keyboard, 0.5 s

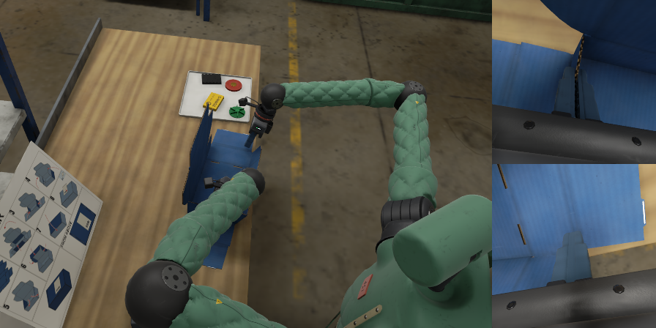R 116 1125 1039, -31 93 -19, 18 25 95, 0. L -29 1099 739, -61 78 11, 18 0 98, 2. Base. Camera 2019, 7 76 64, 100 -10 0

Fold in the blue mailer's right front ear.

R> d44 f6 s36 k2 e1 j5 L> d1 x2
